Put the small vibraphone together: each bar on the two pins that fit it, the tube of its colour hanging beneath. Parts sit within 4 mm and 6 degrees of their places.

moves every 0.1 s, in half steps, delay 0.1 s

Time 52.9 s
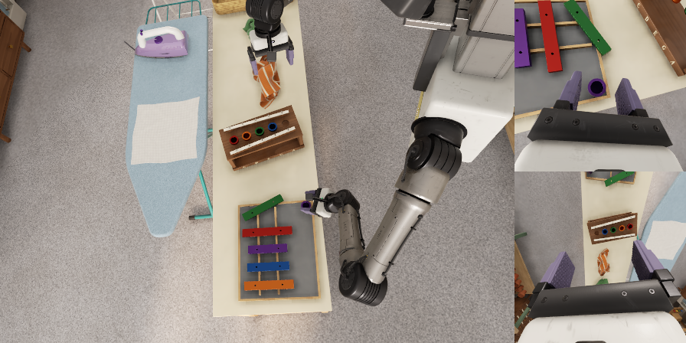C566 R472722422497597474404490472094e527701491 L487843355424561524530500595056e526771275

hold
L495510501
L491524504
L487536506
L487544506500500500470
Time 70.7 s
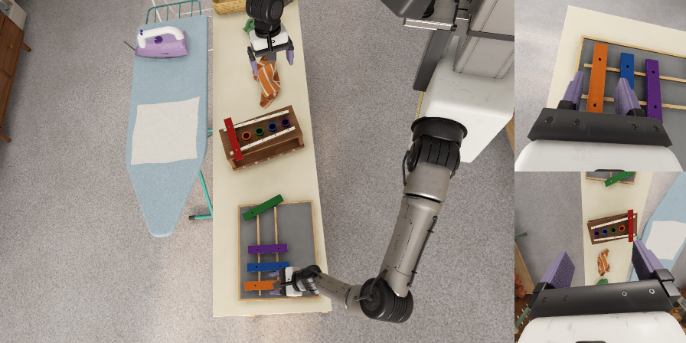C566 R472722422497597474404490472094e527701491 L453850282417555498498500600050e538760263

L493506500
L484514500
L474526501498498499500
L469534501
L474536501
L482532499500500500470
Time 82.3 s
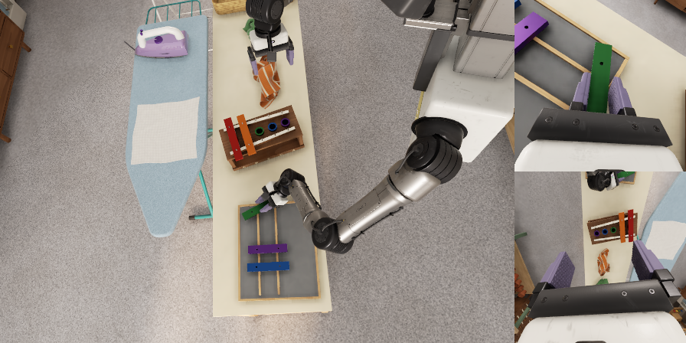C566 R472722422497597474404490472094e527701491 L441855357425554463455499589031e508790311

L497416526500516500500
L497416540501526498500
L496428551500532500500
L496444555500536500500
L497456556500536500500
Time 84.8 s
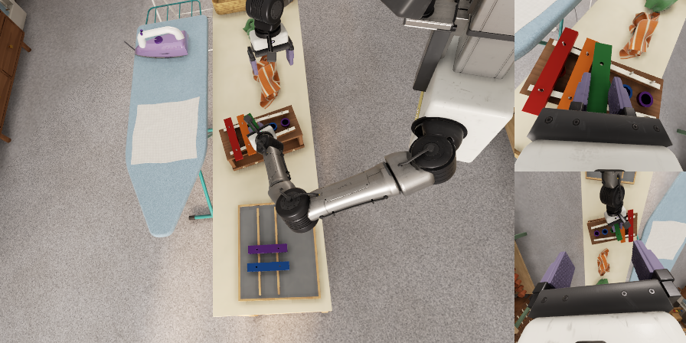C566 R472722422497597474404490472094e527701491 L442821429466556576591500541031e483755327

L503512534498524499500
L501518522500514500500
L501520510500508500500
L502516501
hold
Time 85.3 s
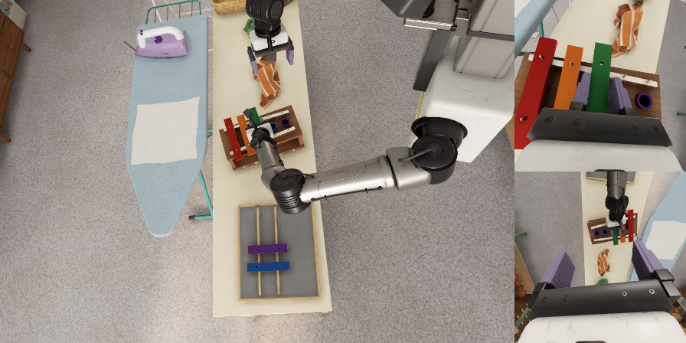C566 R472722422497597474404490472094e527701491 L443825434477557579596500528031e481752336

hold
hold
L500504500501500503500
L499512497
L499516497
L500514500500498500500
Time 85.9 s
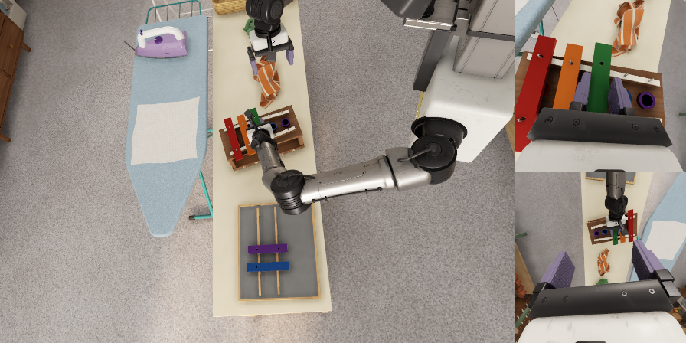C566 R472722422497597474404490472094e527701491 L443827433476556579596501529031e481754336

L501516503
L500518500500500500510
L500516500
L500510500
L500506500
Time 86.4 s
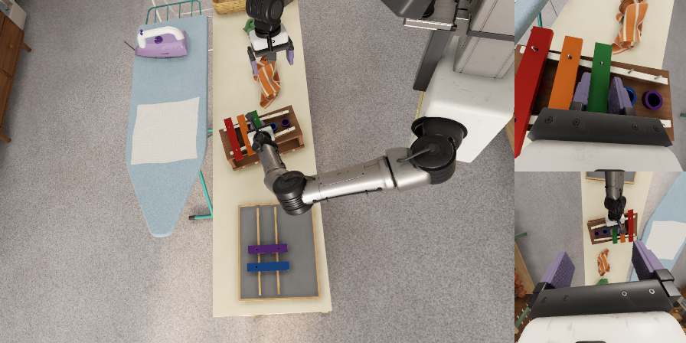C566 R472722422497597474404490472094e527701491 L443831434476556579596501529039e482758337

hold
hold
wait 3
L500488500
L501476498
L499464495500498500500
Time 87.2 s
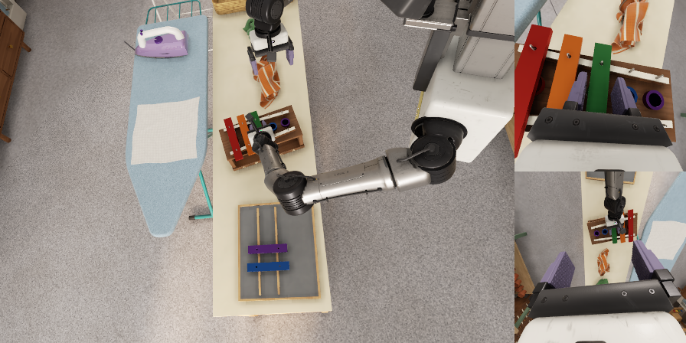C566 R472722422497597474404490472094e527701491 L443830434476556579596501529041e482756336

L499458486500496500500
L502466462500490500500
L504480433500482500509
L508494407500474500500
L507500397500470500500
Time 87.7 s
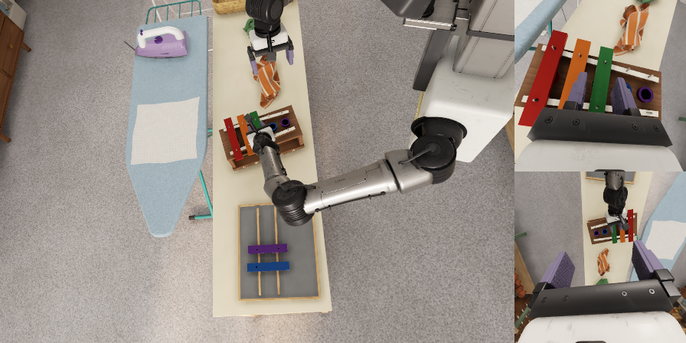C566 R472722422497597474404490472094e527701491 L443822423467556576592501539041e485755319

L507506393500470500500
L507508393500470500500
L507512393500470500500
L507514393502470501500e564530422
L507516393502470501500e564522426
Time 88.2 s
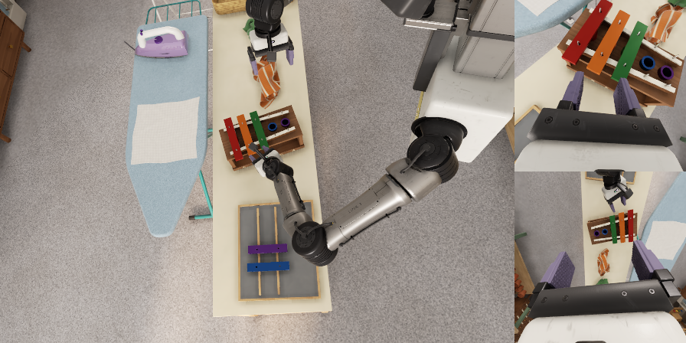C566 R472722422497597474404490472094e527701491 L445824393447556563577501564050e501764294

L508516391500470500500e560510433
L507514393500470500500e558504441
L507516393500470500500
L507518393500470500500
L508516391501470498500
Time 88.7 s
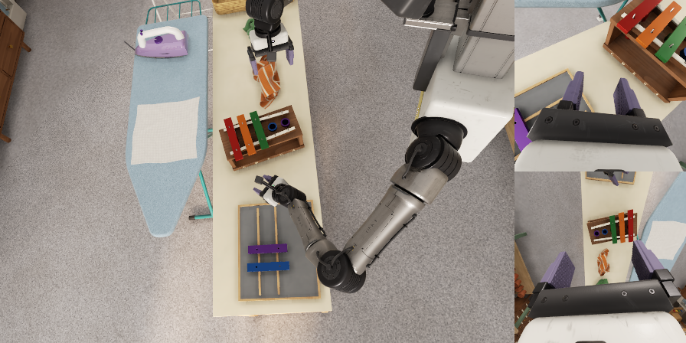C566 R472722422497597474404490472094e527701491 L447828363431556546556501583050e516764278

L508516391500470500500
L508518391500470500500
L509520394500470500500
L510520392500470500500
L510524392500470500500
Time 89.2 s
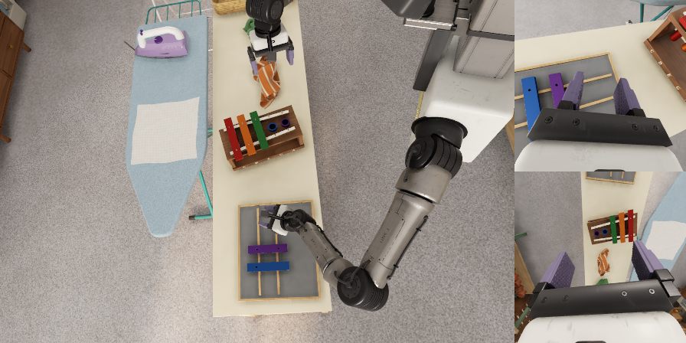C566 R472722422497597474404490472094e527701491 L450833334421556525530500595050e527759268

L509528394500470500500
L509532397500470500500
L511538402500472500500
L509546417500478500500
L507552437500484500500
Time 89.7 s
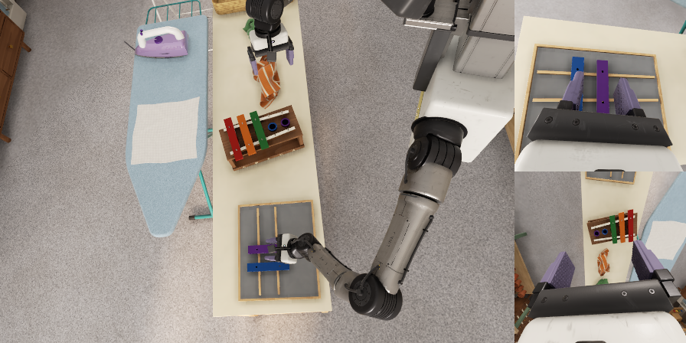C566 R472722422497597474404490472094e527701491 L452842305417556503504500600050e532758265

L504544465500490500500
L503530488
L499514497498498499500
L500504500
hold
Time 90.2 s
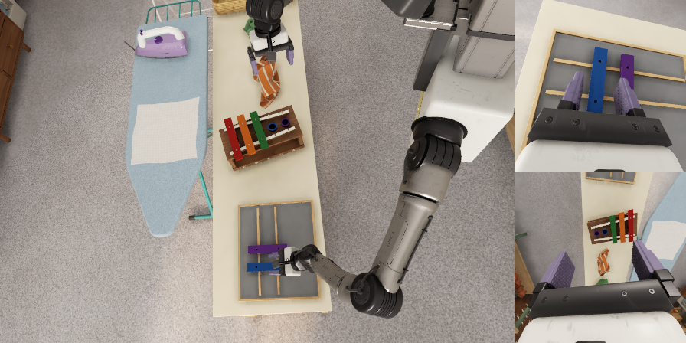C566 R472722422497597474404490472094e527701491 L453850299418557498497500600050e532762266

hold
hold
L493506500
L484514500
L474526501
L468536500501500503500
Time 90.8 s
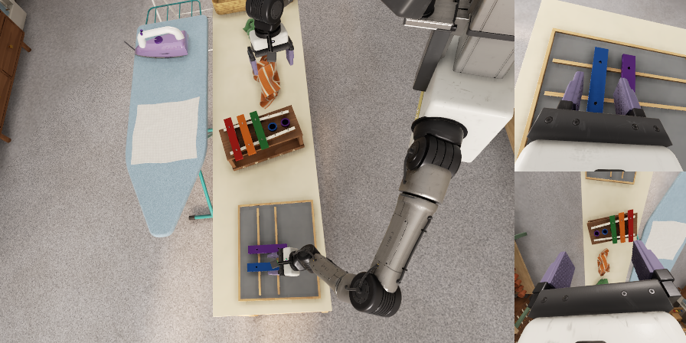C566 R472722422497597474404490472094e527701491 L451852299418557498497500600050e531765268

L472538500
L483532502500500500470
L491522499
L498514499
hold
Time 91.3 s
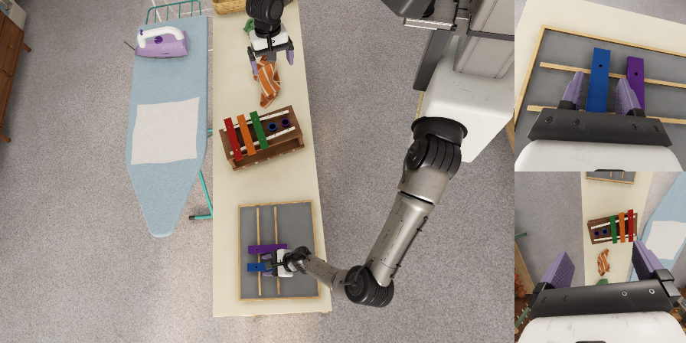C566 R472722422497597474404490472094e527701491 L445861299417556498497500600050e530773273

L501502498
hold
hold
hold
hold
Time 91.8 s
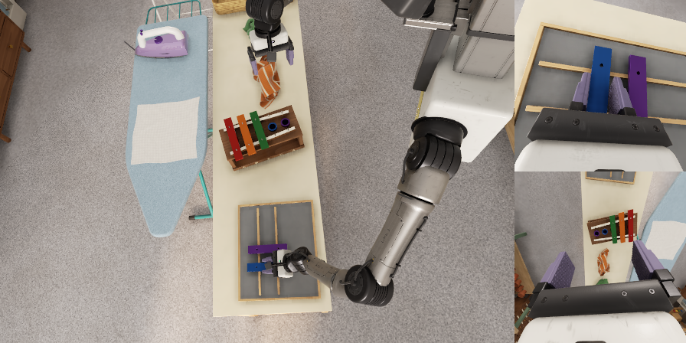C566 R472722422497597474404490472094e527701491 L445861299417556498497500600031e530773273

L500488500
L501474503
L500452512500502500500
L500436528500508500500
L500430551500514500500
L502436575500520500500
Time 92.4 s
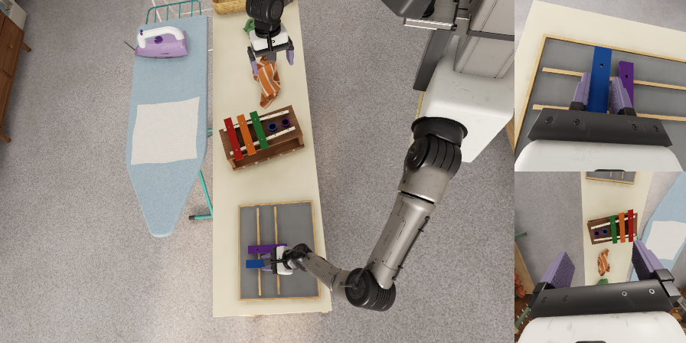C566 R472722422497597474404490472094e527701491 L446850303417556501501500600031e529764269

L504446593500524500500
L504454600500528500500
L505462603502528501500
L506466605502528501500e476500514
L506470608500530500500
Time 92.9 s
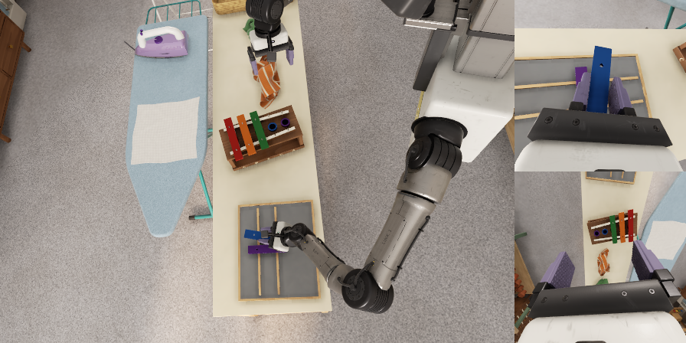C566 R472722422497597474404490472094e527701491 L447837329420556521525500597031e525761270

L505474607500530500500
L507478606500528500500
L509478607500528500500
L509480607500530500500
L506480608502530501500
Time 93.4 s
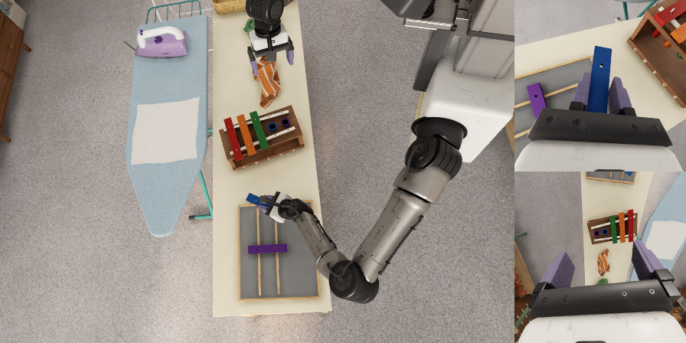C566 R472722422497597474404490472094e527701491 L449830358428556541550500586031e516765278

L506482608503528499500
L509484607501528498500
L509484607500530500500
L509486607500530500500
L507486606500528500500
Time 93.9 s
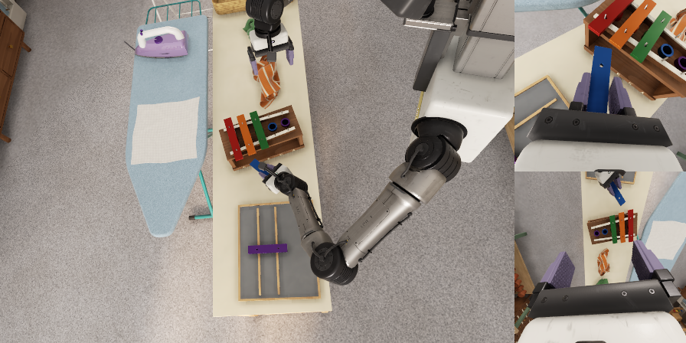C566 R472722422497597474404490472094e527701491 L452826388443556560572500569031e503767292

L510486606500528500500
L510486606500530500500
L509486607500530500500
L509488607500530500500
L511490604500528500500
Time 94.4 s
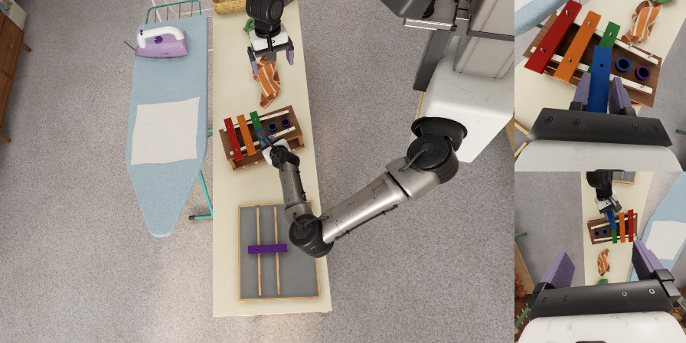C566 R472722422497597474404490472094e527701491 L454822418461556573588500547031e489762314

L508498593500526500500
L508508577500522500500
L504516549500514500500
L504520521
L502512504
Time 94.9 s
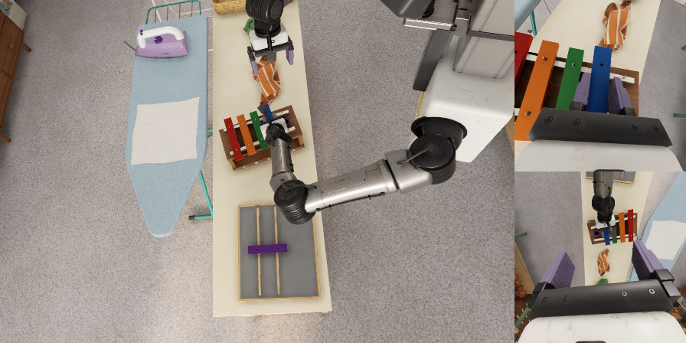C566 R472722422497597474404490472094e527701491 L456824438476556580596500529031e483759332

hold
hold
hold
L500508500500502500500
L498514499
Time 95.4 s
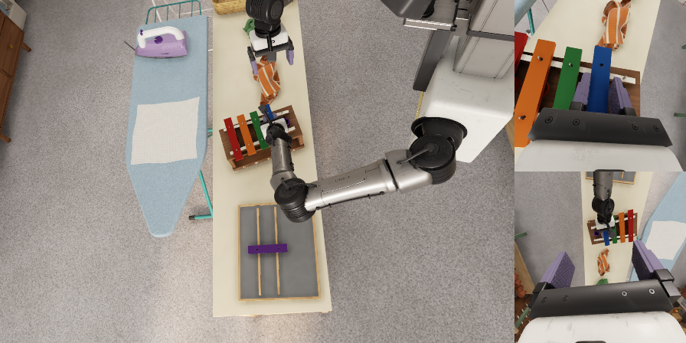C566 R472722422497597474404490472094e527701491 L456825438476556580596500529031e483759332

L498516499
L500516500
L500516500
L500518500500500500510
L498516499
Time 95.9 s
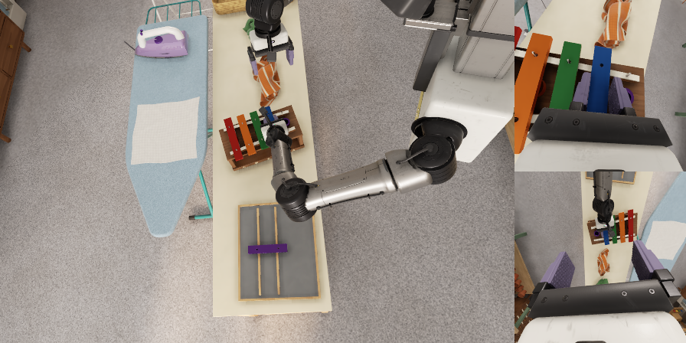C566 R472722422497597474404490472094e527701491 L456830438477556580596500528031e484763333

L500512500
hold
L500502500
hold
hold
